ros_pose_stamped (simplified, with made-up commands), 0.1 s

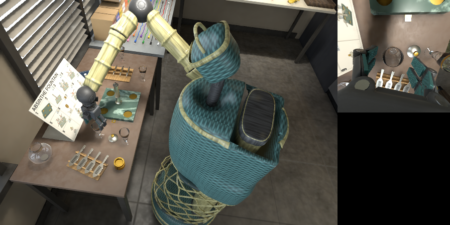R 610 107 889, 1 0 -100, -100 2 -1, 85. Base. Camera 34 593 1869, 19 -59 -78, -92 -39 7
pose: {position: {x: 0.6096, y: 0.1070, z: 0.8895}, orientation: {x: -0.702, y: 0.713, z: -0.002, w: 0.003}}
gripper: {position: 0.0852}
base: {forward: 0.0000, left: 0.0000, turn_left: 0.000}

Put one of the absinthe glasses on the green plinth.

pose: {position: {x: 0.6105, y: 0.1062, z: 0.8803}, orientation: {x: -0.702, y: 0.713, z: -0.002, w: 0.003}}
base: {forward: 0.0001, left: 0.0000, turn_left: 0.000}
